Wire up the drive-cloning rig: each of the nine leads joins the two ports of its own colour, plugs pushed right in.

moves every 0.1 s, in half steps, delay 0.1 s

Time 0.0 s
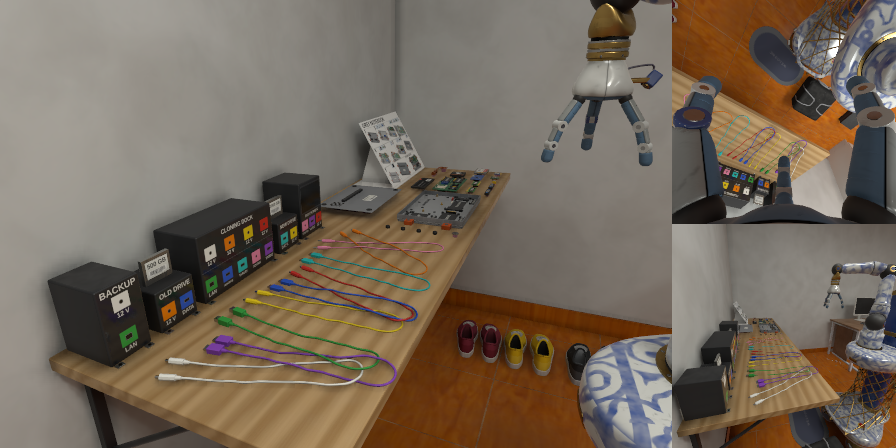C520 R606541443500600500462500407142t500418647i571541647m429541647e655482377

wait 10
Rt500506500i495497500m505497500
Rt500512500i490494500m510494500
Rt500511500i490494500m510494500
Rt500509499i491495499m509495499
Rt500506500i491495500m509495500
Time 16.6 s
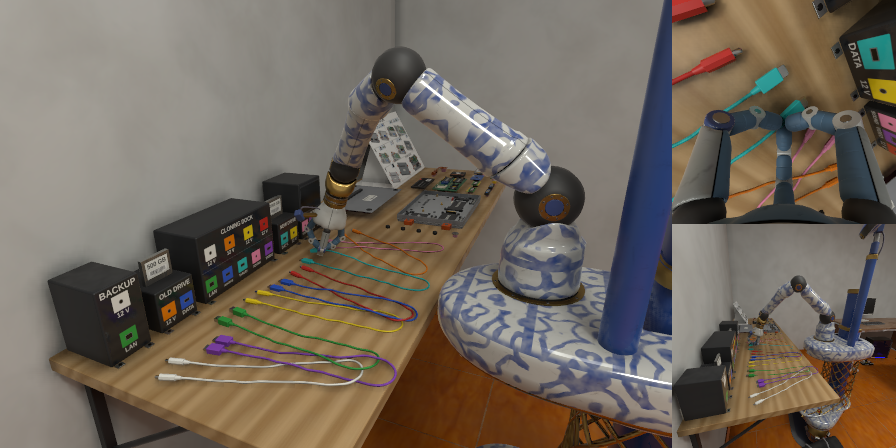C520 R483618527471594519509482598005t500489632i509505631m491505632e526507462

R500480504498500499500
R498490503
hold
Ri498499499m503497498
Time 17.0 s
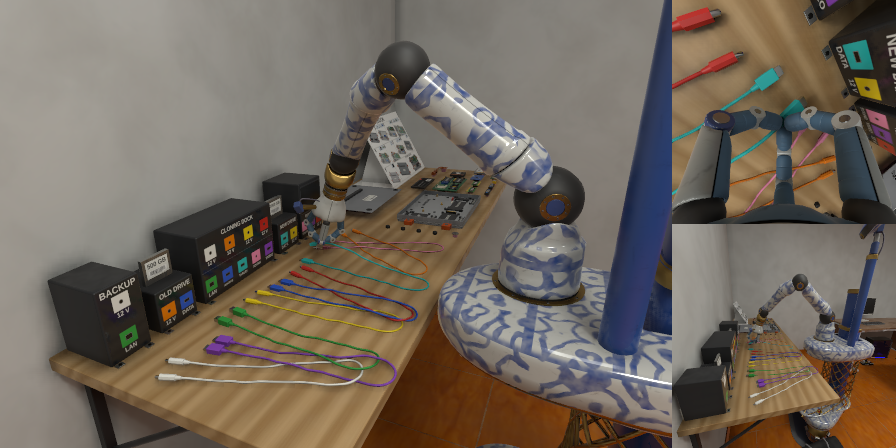C520 R483613527471594519509483598005t500489632i508505631m491505632e527505460

hold
Rt500503499
Rt500502499i500501500m502498499
Ri501501501m501498499
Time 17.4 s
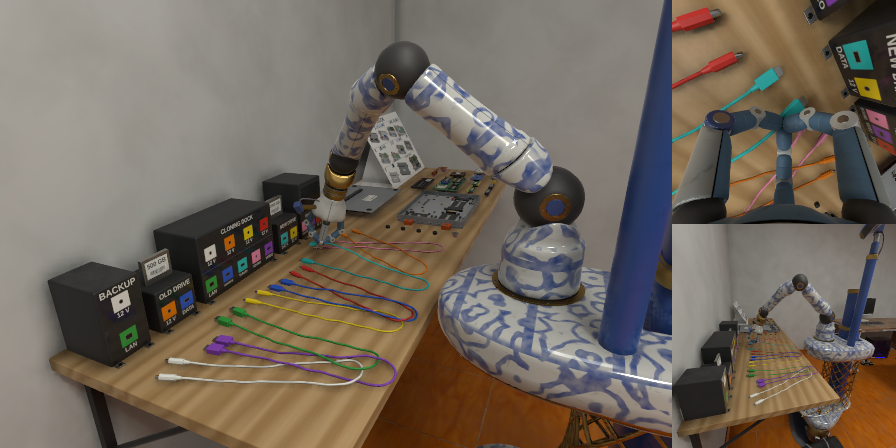C520 R483613527471594519509483598003t500489632i507504630m491505632e527505460

Rt500502499i500500501m503498499
R498500503502498501500
R498484503505498508500
R495466504507496516500
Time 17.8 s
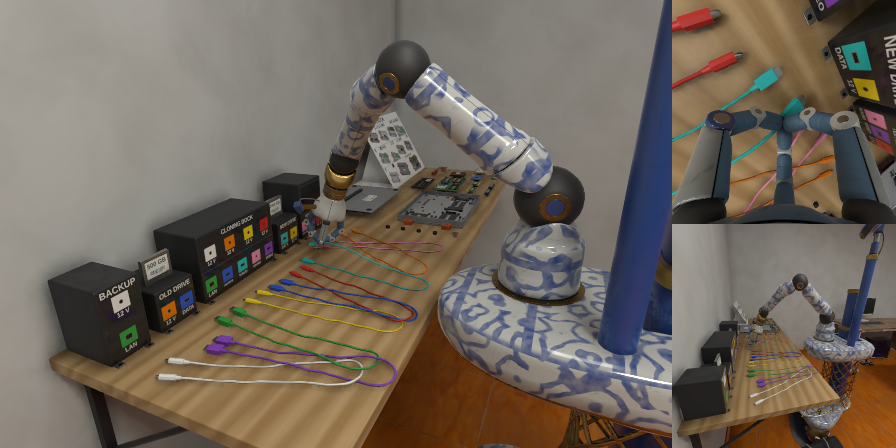C520 R483613527470593520508482598003t500489633i507504631m492506633e527505460

R486456508509494524500e551450496
R477460514513494529500m502498498
R473492514513494529500i501501500m501498498
R476528513511496528500t500501499e512500526
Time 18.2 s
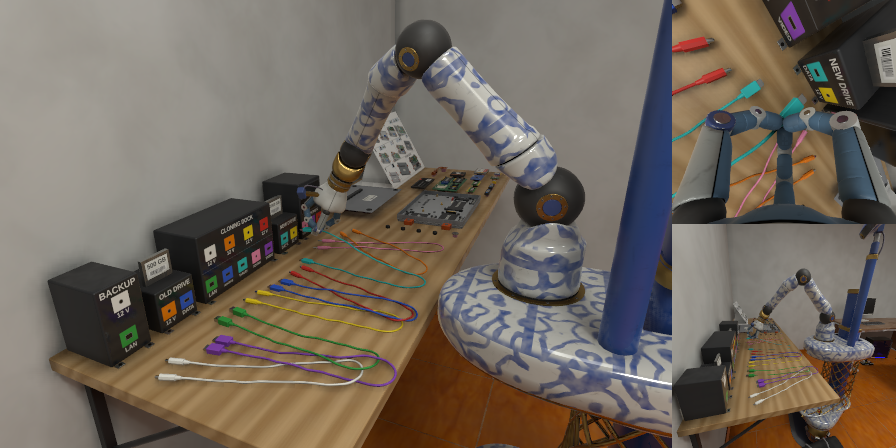C520 R479604529453584526508475597003t500489633i507504631m492506633e536497463

R471544520511496523500m500498499
R461546525511498516500i501501501
R462538524506498509500t500502499i500499500m501498499
R470524519i499499500m503498498
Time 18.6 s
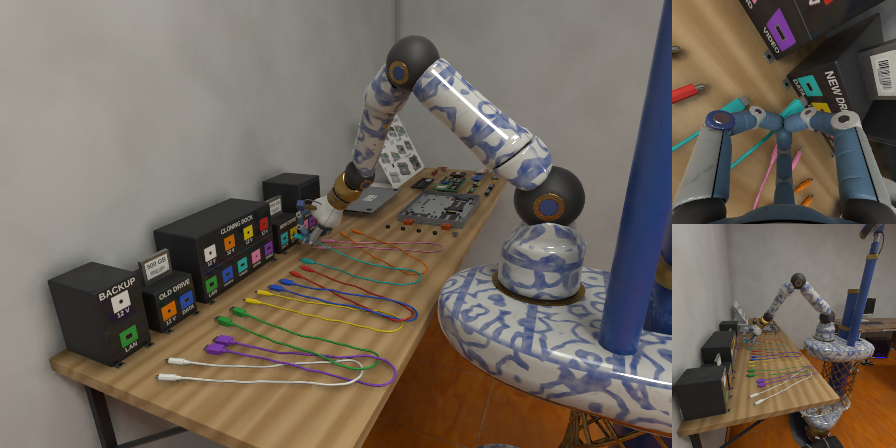C520 R472612532441575530510470595004t500489633i508505631m492505633e533503469

R481512512t500503498i499499499
Rt500502499
hold
Rm502497498
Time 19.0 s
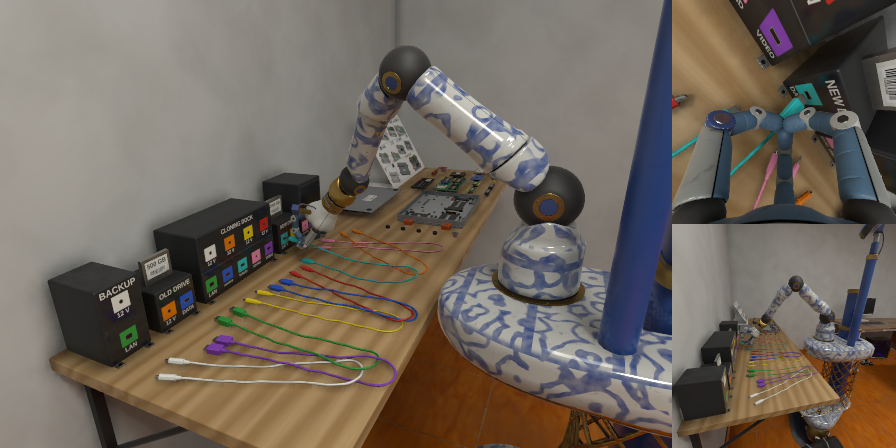C520 R469614534440574530510469595003t500489632i507504631m492506632e530507471

Ri501501501m501498499
hold
Rt500501499
hold
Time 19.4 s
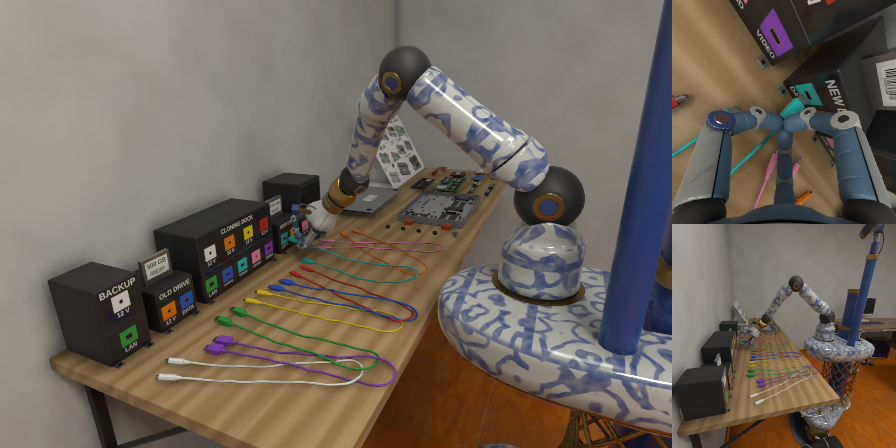C520 R469614534440574530510469595003t500489633i507504631m492506633e530507471

hold
R496504507499502502500
R491506511496506502500
R490506513
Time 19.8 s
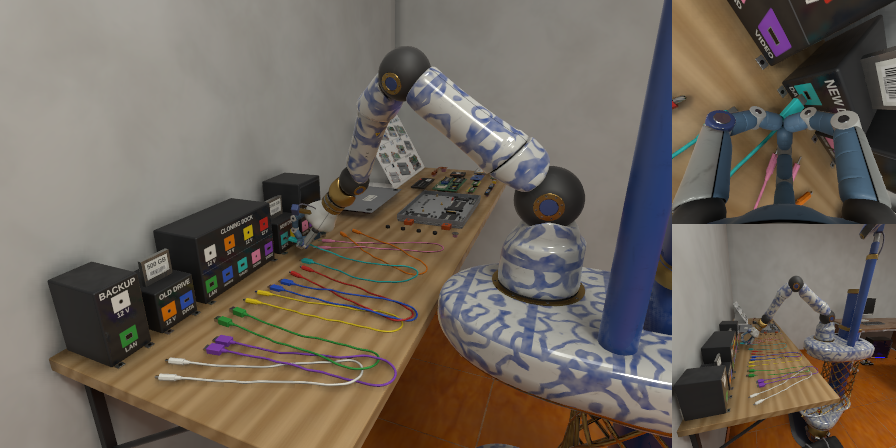C520 R469614534440574531511470595003t500489633i508504631m492506633e529507471

R491506511
R492506509
R494508510
R495510511
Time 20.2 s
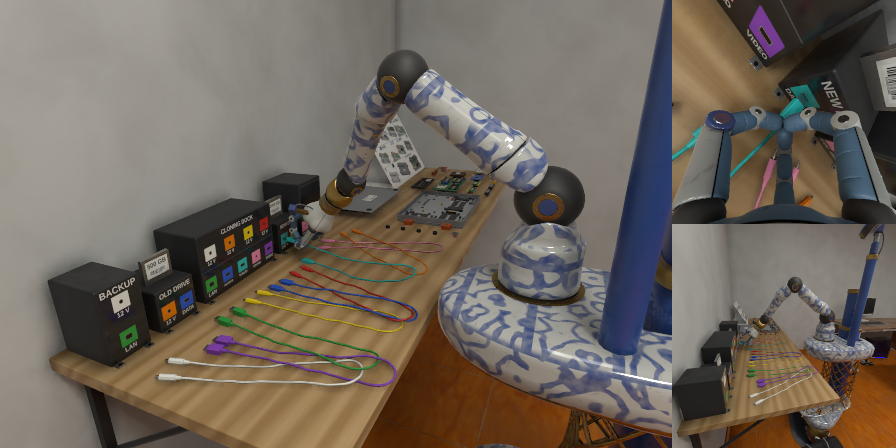C520 R467615536440574531513471595003t500489633i508504631m492506633e529508472

R495508509
R493504507t500502499
R492498505m502497498
R491496504i499500500
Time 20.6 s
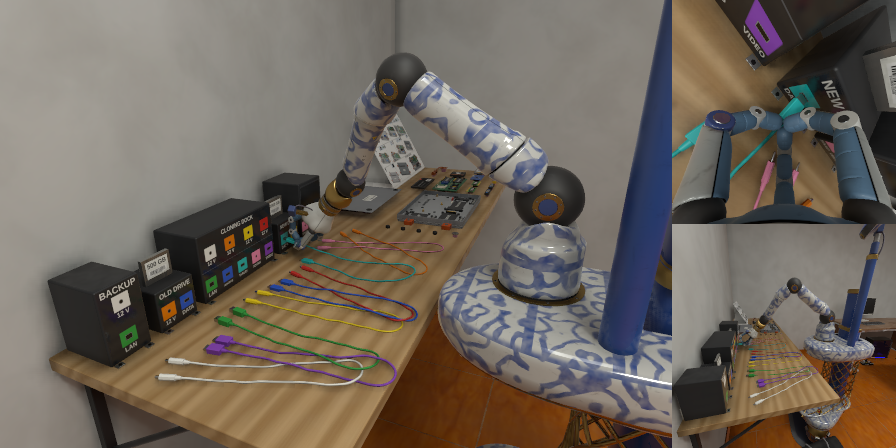C520 R467616537440574531513471595003t500489633i507504631m492506633e528509473

R492494502
R491494504m503498498
R492498505t500503499
hold
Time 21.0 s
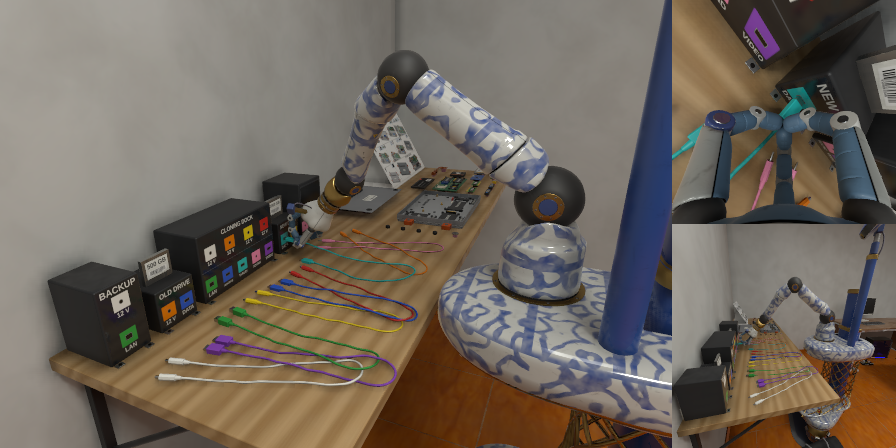C520 R466614536440574531513471595003t500489632i507504631m492505632e529508472

hold
hold
R490502505502498504500
R486502508507496507500
R483502508511496509500t500502499
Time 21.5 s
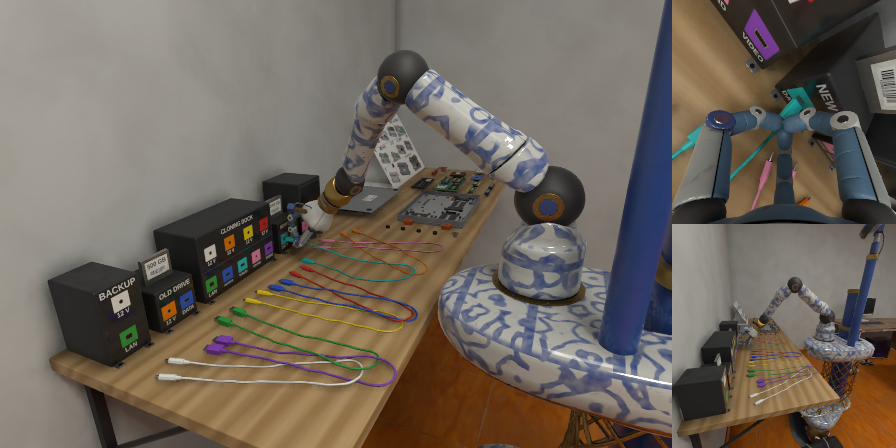C520 R466614536439573531512470595003t500489632i507504631m492506632e529509472

R482502510510496511500
R481502512508496510500t500503499i499499499m504497498
R478502513507496507500t500504499i498499499m505497497
R476504513
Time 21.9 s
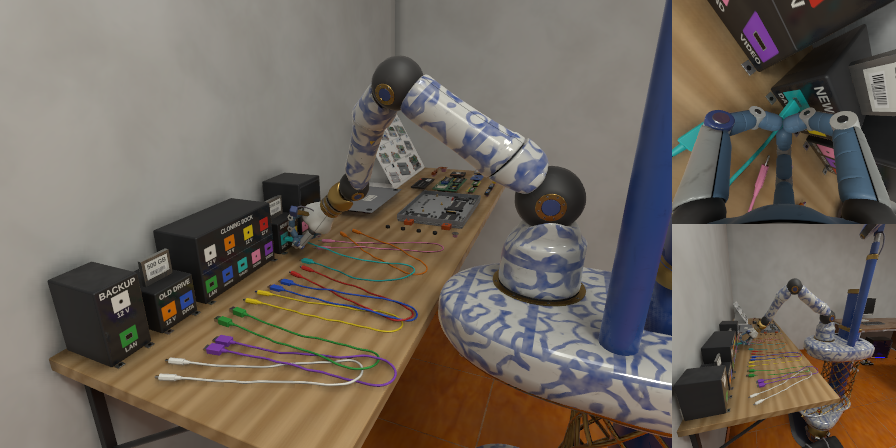C520 R466614537434567534512465593003t500489631i506504630m492505632e526511470

R477506511i498499499
Rt500505499
hold
hold
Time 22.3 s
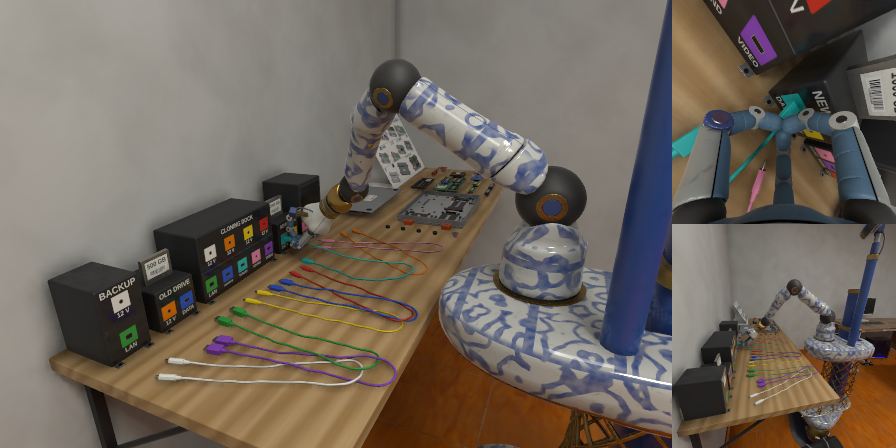C520 R464614537433566534511463592002t500489631i506503630m491504631e525512470

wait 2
R489504507t500504499i500500499m505498498
R495504504t500500501i504502501m500501500
R498502503t500495501i508505502m495503501
Rt500494501i509505503m493504501
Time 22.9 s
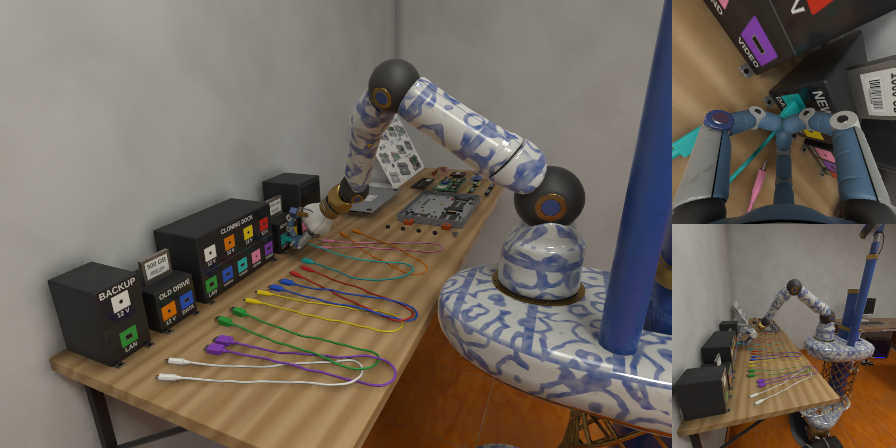C520 R464614537433565535511463592004t500489631i507504630m491505631e525512469

R501500503499500497500t500493501m493504501
R504494500496500495500t500497501m496502501
R509484496494500491500t500499500
R516480493494500487500
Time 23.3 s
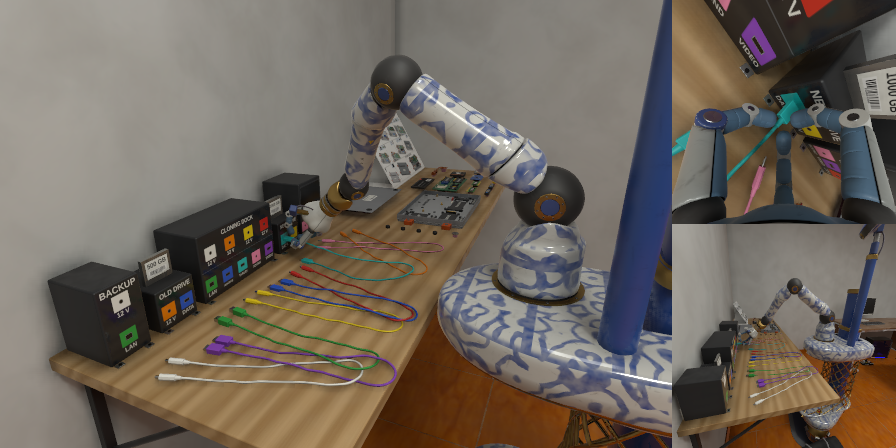C520 R465613536434568533511464593019t500482633i515508632m484509632e526510469

R522478495494500487500
R523478493495500490500m501500500
R528480489
R533480488498498496500t500501500i499500500
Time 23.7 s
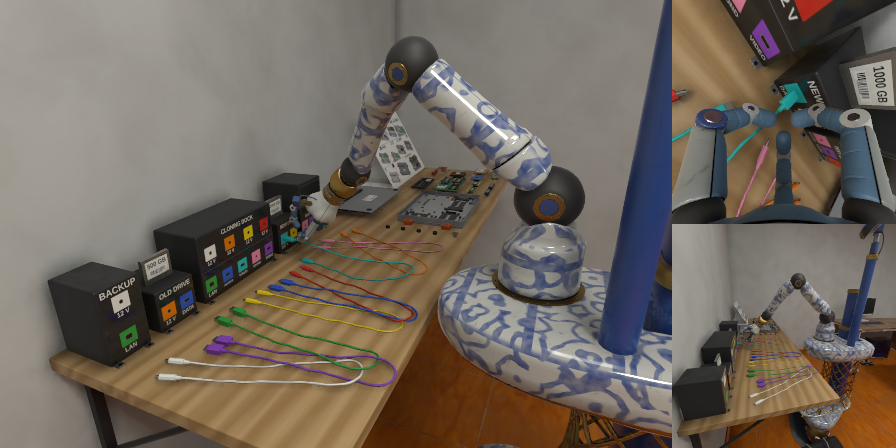C520 R471607534440574531508467594019t500482632i515508632m484509633e532503469

R539470501497496493500
R544462520496492488500
R553470544493486481500
R561486565491480476500
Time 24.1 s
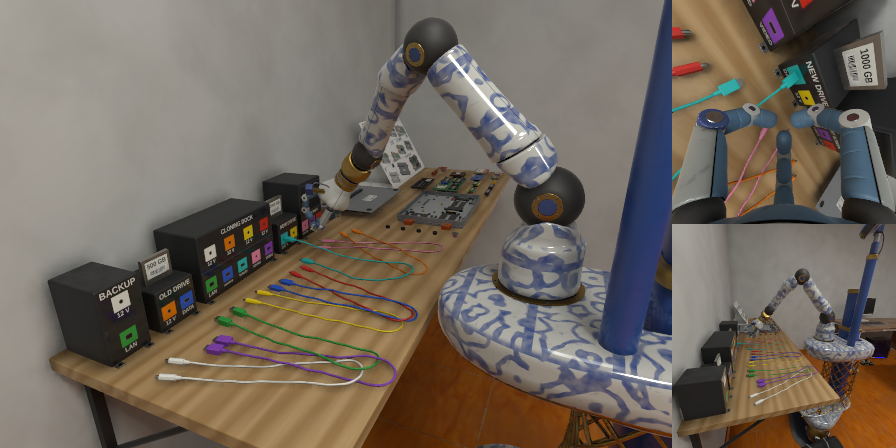C520 R480600535443578527501468595018t500483632i514508632m485509633e540496469

R566510576491478473500
R562530571491478473500
R548548552493480477500
R529558534493484484500
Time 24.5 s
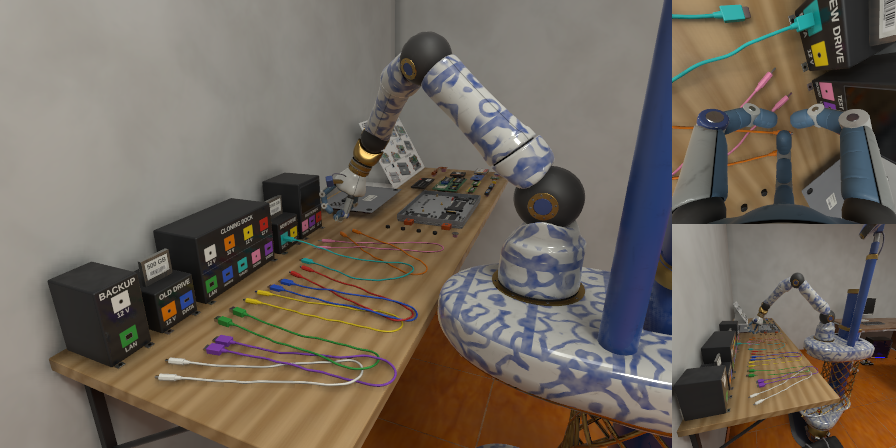C520 R494603549456589513481476595018t500483632i514508632m485509633e540501478

R515548521496490491500
R508532514499494495500
hold
hold
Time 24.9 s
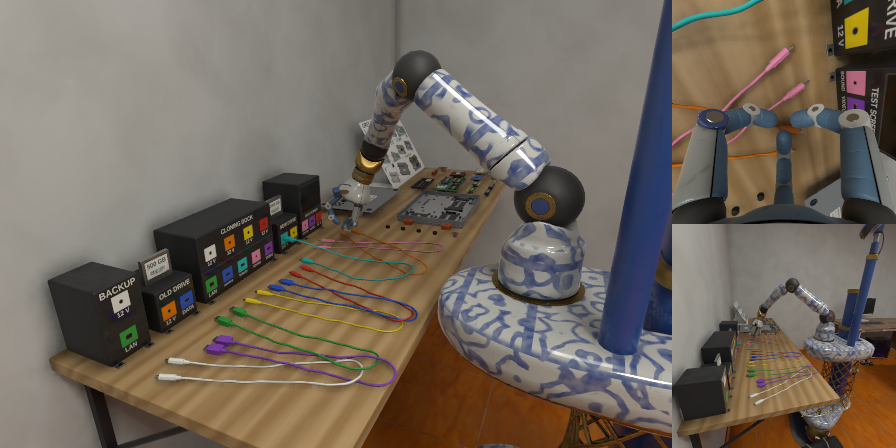C520 R498611552461592508472480594018t500483632i514508632m485509633e538509486

R498504503
hold
hold
hold
R487514506498500499500
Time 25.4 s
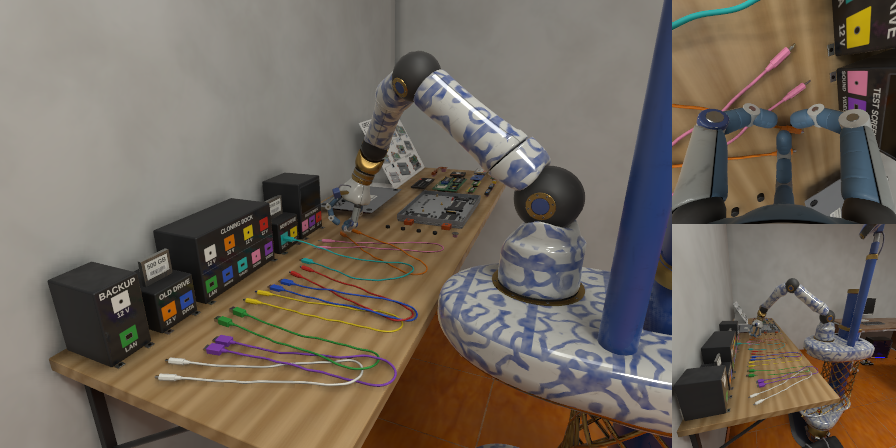C520 R498612552461592508472480594018t500483632i514508632m485509633e538509486

R477526507498502499500
R470534507
R468536506501502498500
R473530507
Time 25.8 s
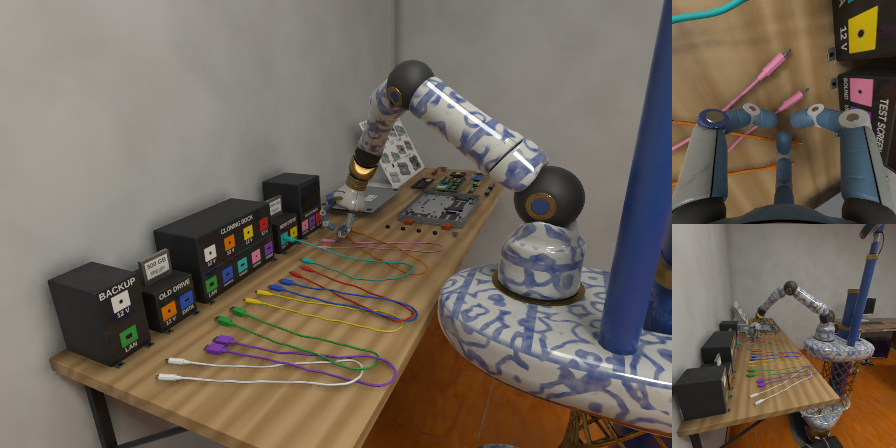C520 R493617553462592508473481594018t500483632i514508632m485509633e535513487

R480522506
hold
R495506504
R498504503498500499500
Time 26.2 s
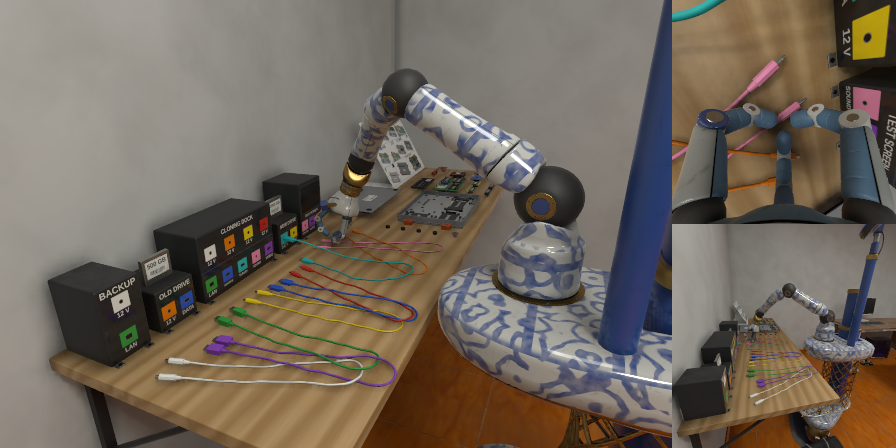C520 R490620553463592508473481594018t500483632i514508632m485509633e532517488

hold
hold
R495508504
R493514503501502498500
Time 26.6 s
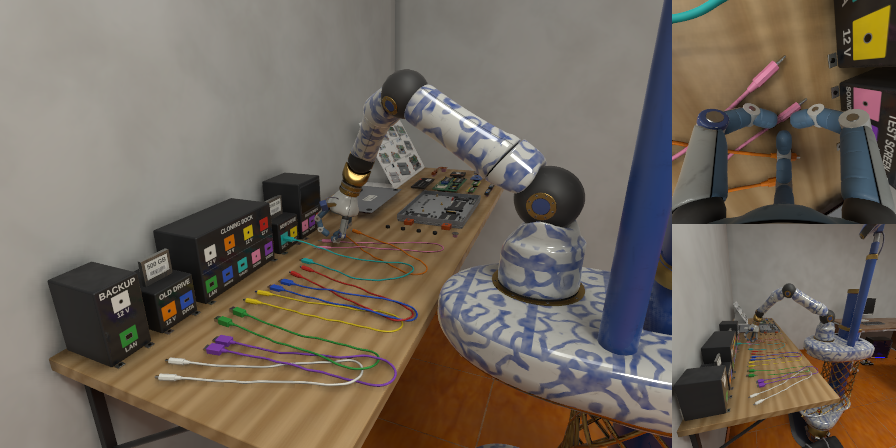C520 R490620553463593508473482595018t500483632i514508632m485509633e532517488

R493516503e488496481
R495514504
R497512505
R500510504
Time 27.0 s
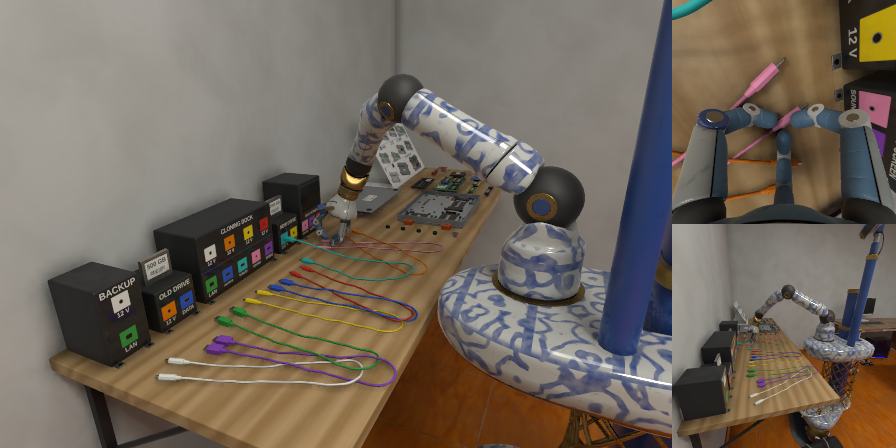C520 R489623553464593508474481595018t500483632i514508632m485509633e531519487

Ri501500501
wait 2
R498506503
R498504503t500502500i498499501m502498500
Rt500505500i496498500m504497500
Ri496498500
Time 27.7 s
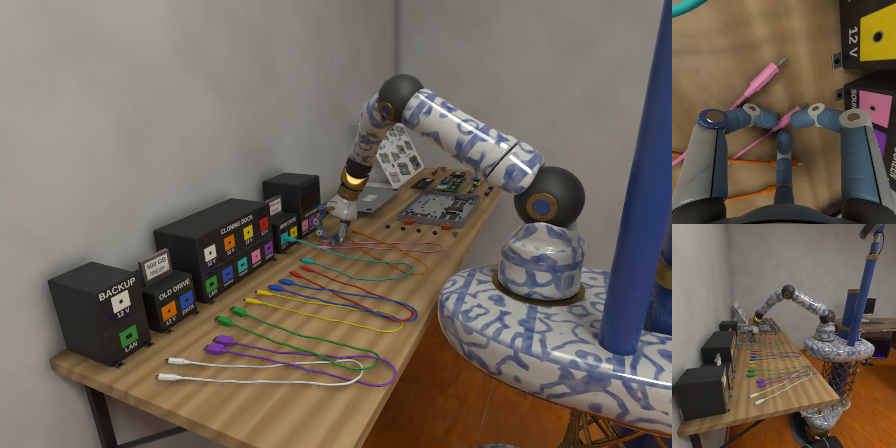C520 R489623553464593509474481595017t500484632i515508632m486508632e531519488

Rt500504500i496498500m504498500
Rt500501500i498499500m501500500
Rt500501499i498499499m502499498
Rt500502498i497498498m504498497
R498500503
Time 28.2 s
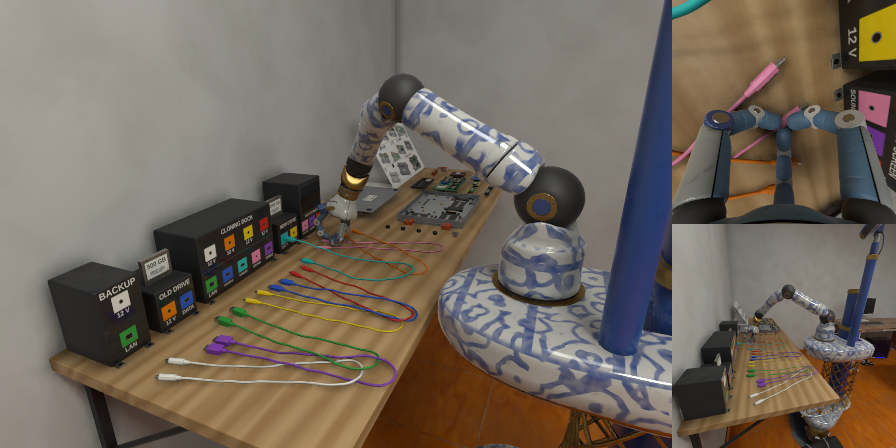C520 R489623553464593509474481595008t500488632i511506631m490506632e531519487

R498494503t500503498
R498488503t500502499m502498499
R498484503i500500501m500498500
R500478504t500501500
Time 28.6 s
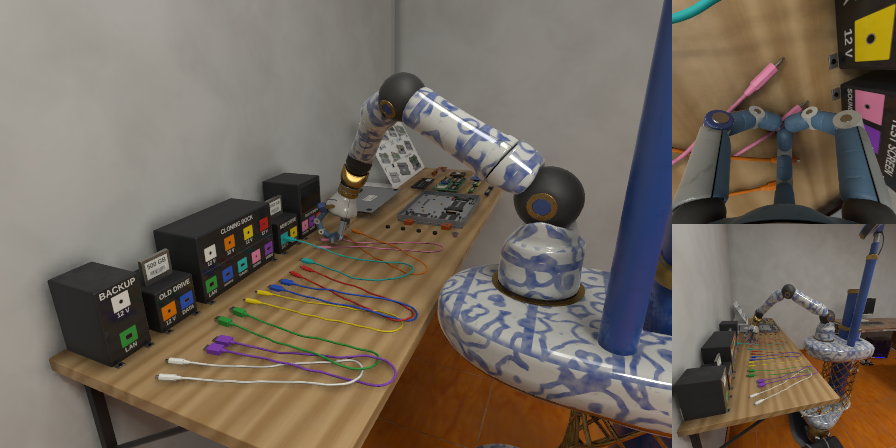C520 R489621553464593508474481595005t500488632i509505630m491506632e531518487

R500472504m501498499
R498472503t500502499
R498478503498500499500i499500500m503498499
R498490503i498499499m503498498
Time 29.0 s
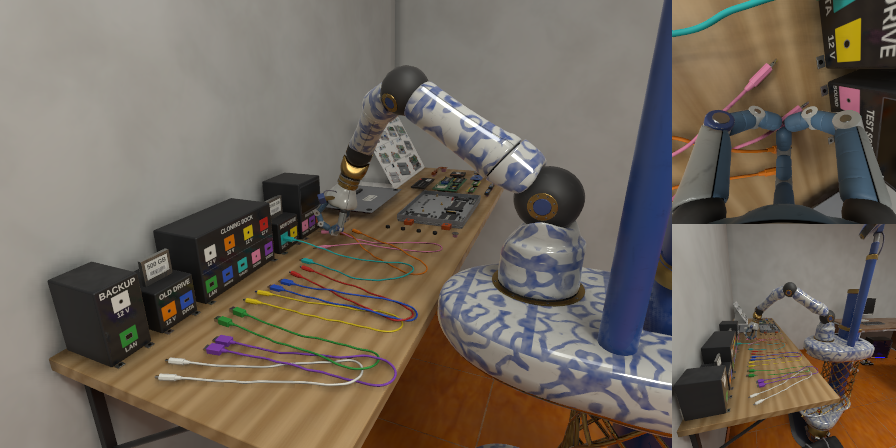C520 R489615553464593509474481595006t500488632i509505631m490505632e532515485

Rt500503499
hold
Rm503497498
Rt500503498
